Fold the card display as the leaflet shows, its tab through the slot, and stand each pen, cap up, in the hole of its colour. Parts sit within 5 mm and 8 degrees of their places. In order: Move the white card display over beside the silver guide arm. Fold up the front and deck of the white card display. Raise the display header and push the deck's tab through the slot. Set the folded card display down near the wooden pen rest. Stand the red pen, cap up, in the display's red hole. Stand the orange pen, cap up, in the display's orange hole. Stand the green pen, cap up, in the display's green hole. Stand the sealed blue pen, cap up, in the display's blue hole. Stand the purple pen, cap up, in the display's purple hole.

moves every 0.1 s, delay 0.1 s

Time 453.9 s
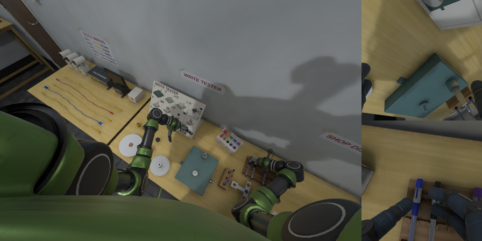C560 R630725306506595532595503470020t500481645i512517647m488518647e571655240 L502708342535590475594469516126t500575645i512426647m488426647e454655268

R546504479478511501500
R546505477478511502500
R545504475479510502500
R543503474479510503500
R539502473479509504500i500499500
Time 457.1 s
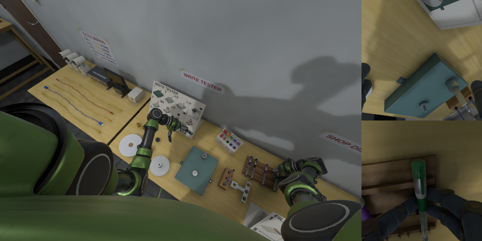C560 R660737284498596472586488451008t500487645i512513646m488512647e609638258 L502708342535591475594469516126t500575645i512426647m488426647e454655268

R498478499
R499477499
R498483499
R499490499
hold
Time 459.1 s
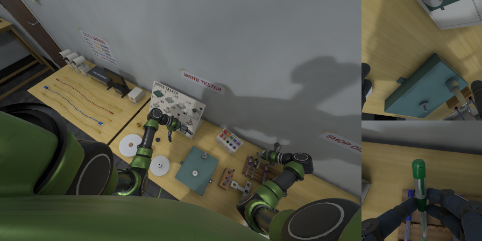C560 R632715313508594533595503470008t500487645i512513646m488512647e573654243 L502708342535591475594469516126t500575645i512426647m488426647e454655268

R459481518522489499500
R459481518522489499500
R459482517522489498500
R460482517521490498500
R460482518521490498500
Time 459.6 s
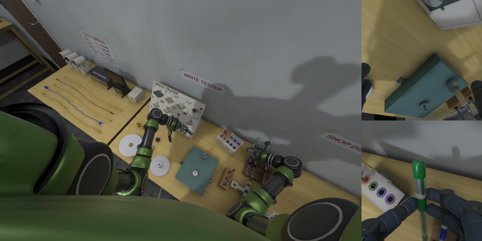C560 R613706323502577564599507489008t500487645i512513646m488512647e560656234 L502708342535590475594469516126t500575645i512426647m488426647e454655268

R462483519521490498500
R463484520521489498500
R465486520521489498500
R467488521522489498500
R470490521522490498500
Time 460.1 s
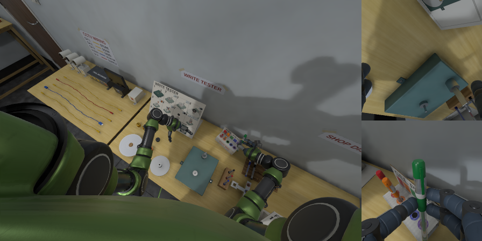C560 R597699332492554583600505506008t500487645i512513646m488512647e555655230 L503708342535590475594469516126t500575645i512426647m488426647e454655268

R473493520522490498500
R478497517521490498500
R483502513519491498500
R489512508513493498500
R494520504507496499500
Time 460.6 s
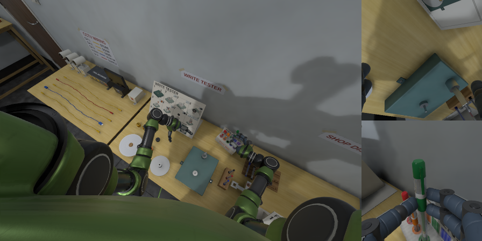C560 R588698339482531593598499519008t500487645i512513646m488512647e557656231 L503708342535590475594469516126t500575645i512426647m488426647e454655268

R498518501
hold
hold
hold
hold
hold
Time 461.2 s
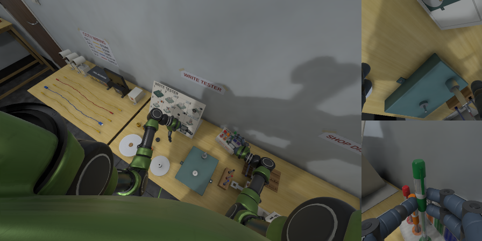C560 R588703340480527594598498521008t500487645i512513646m488512647e560656233 L503708342535590475594469516126t500575645i512426647m488426647e454655268

R499503499
R499506499501500500500
R499507499
R500506499
R500506499
R500506499
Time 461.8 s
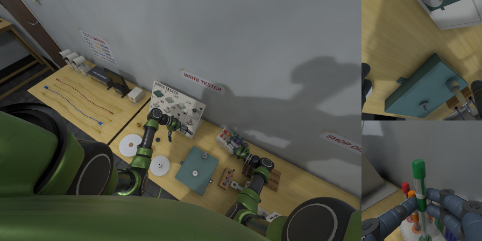C560 R587705340480526594598498521008t500487645i512513646m488512647e560656234 L502708342535590475594469516126t500575645i512426647m488426647e454655268

R499505499
hold
hold
R500499499
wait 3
R499510499
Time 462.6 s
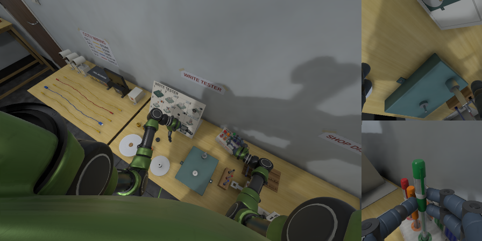C560 R587707340480527594598498521008t500487645i512513646m488512647e561656235 L502708342535590475594469516126t500575645i512426647m488426647e454655268

R499520499
R499528499
R500528499
R500523499
R500516499500500499500
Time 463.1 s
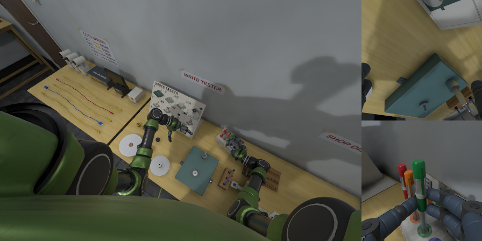C560 R587715340480526594598498521008t500487645i512513646m488512647e564655238 L502708342535590475594469516126t500575645i512426647m488426647e454655268

R500510499
R500506499t500504499i500496499m500495499
Rt500501500i500499500m500498500
Rt500499500i500501500m500501500
Rt500498500i500502500m500502500
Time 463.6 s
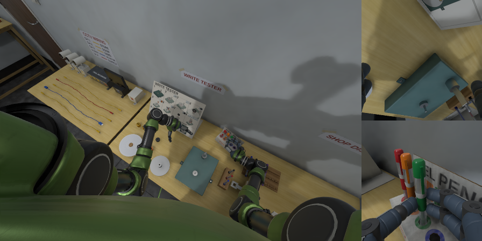C560 R588720340480526594598497521009t500487645i512513647m488512647e566655240 L503708342535590475594469516126t500575645i512426647m488426647e454655268

Rt500497500i500503500m500504500
Rt500496500i500504500m500505500
R499499499t500495500i500505500m500506500
hold
hold
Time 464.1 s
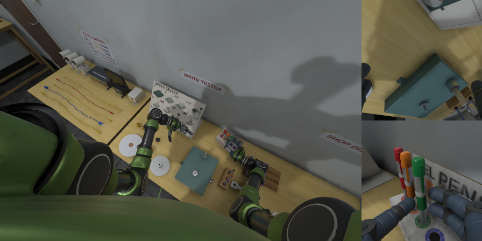C560 R587720340480527594598497521020t500481645i512518647m488518647e566655240 L502708342535590475594469516126t500575645i512426647m488426647e454655268

hold
Rt500499500
hold
hold
hold
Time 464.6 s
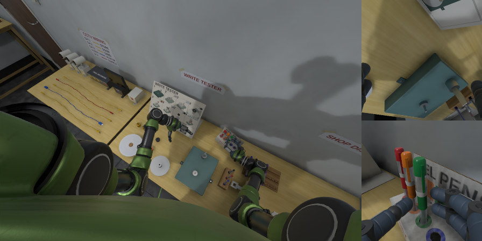C560 R587720340480527594598497521023t500480645i512519647m488520647e566655240 L502708342535590475594469516126t500575645i512426647m488426647e454655268

hold
R502496490499501500500
R503494481497502501500
R504494475491504502500
R504495475485506502500i500499500m500499499
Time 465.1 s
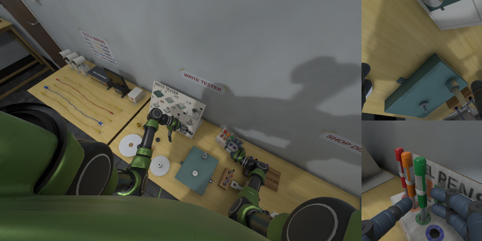C560 R588719336481529594598498520023t500479645i512519647m488520647e563656236 L502708342535590475594469516126t500575645i512426647m488426647e454655268

R506496476480508503500
R507497477478509503500
R509498478478509503500
R511499480478509503500i500499500
R513500483479509503500t500501500i500500499
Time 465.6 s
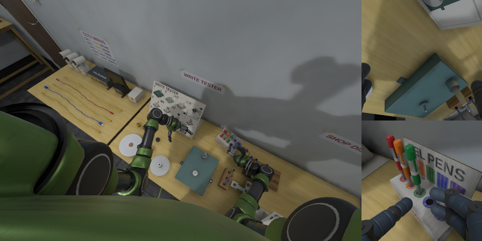C560 R592719326490554583599506508022t500479645i512519647m488519646e554655229 L503708342535590475594469516126t500575645i512426647m488426647e454655268

R515501485478509503500i500500499
R517502487478509503500i500501500
R519502488478509502500
R520502490478509502500t500503499i500498500m500498500
R521502491478509502500t500501500i500501500m500501500
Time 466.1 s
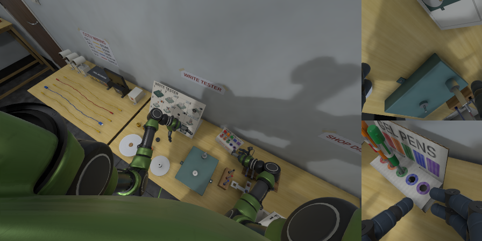C560 R599720320497578563599510492021t500480645i512519646m488519646e555655230 L503708342535590475594469516126t500575645i512426647m488426647e454655268

R521502491478510502500t500503499i500498499m500498499
R520502491478510502500t500499500i500501500m500501500
R520502491479510502500t500502500i500498500m500498500
R520502492479509502500t500499501i500500501m500500501
R520502492478509502500t500502500i500499500m500499500
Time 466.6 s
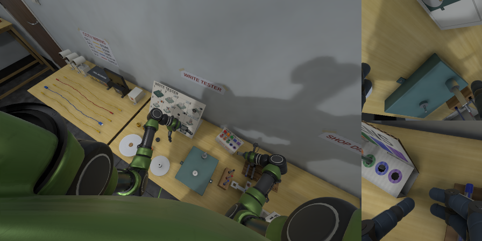C560 R607721316501592538597508477019t500482645i512518646m488518646e560656234 L502708342535590475594469516126t500575645i512426647m488426647e454655268

R519502492478509502500t500499500
R518502492478510502500i500499500
R517503493478510502500
R517503493478510502500
R515504494478510502500m500501500
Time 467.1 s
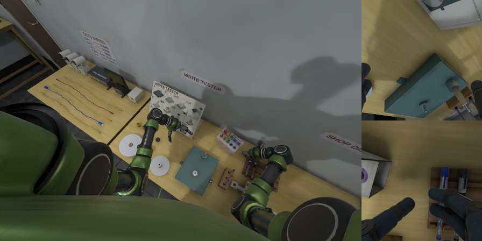C560 R616723312501600503592501461018t500482645i512517646m488517646e571654245 L502708342535590475594469516126t500575645i512426647m488426647e454655268

R513506494479510502500t500503499i500498499m500498500
R511508495480509501500t500499500i500501500m500501500
R508512497484507501500t500502500i500498500m500498500
R504514498489505500500t500505499i500496499m500496499
R501511499494502500500m500496499
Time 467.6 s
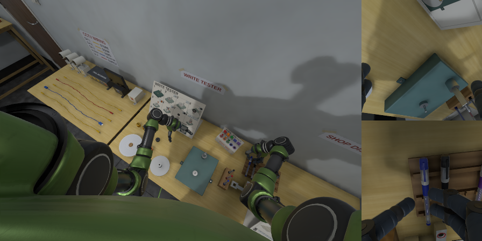C560 R621727310497597475586490450016t500483645i512516646m488516646e580651254 L502708342535591475594469516126t500575645i512426647m488426647e454655268

Rt500498501i500501501m500501501
Ri500503501
hold
hold
R500508495
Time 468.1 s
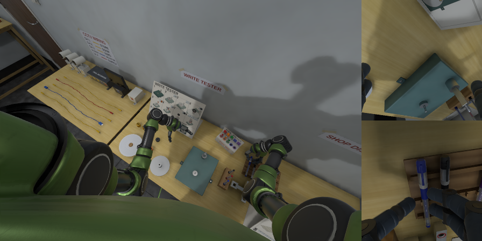C560 R621729309497596472586488450016t500483646i512516647m488516647e581651256 L502708342535590475594469516126t500575645i512426647m488426647e454655268

R501516491500499500500
R501522488
R500521490
R499515493501499500500
hold
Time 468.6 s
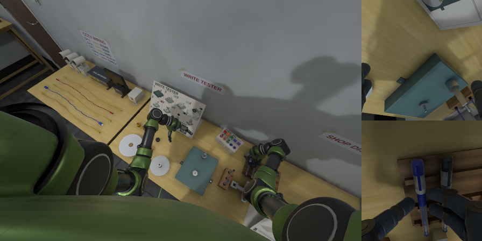C560 R621736306497596471586488451017t500482646i512516647m488516647e581651255 L502708342535590475594469516126t500575645i512426647m488426647e454655268

hold
R499500499t500505500i500496500m500495500
Ri500495500
Rt500505500i500495500m500494500
Rt500503500i500495500m500494500
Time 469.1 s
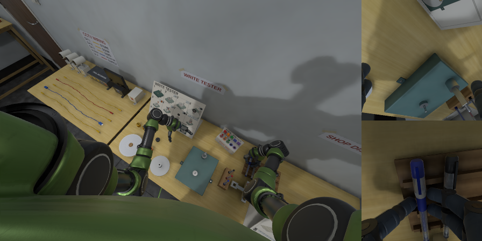C560 R621738306497596472587488451011t500485646i512514647m488513647e581651255 L502708342535590475594469516126t500575645i512426647m488426647e454655268

Rt500502499i500499499m500498499
Rt500506498i500497499m500496498
R499498499t500508497i500496498m500495497
R499492500
R499484499i500494498m500493498
R500478499
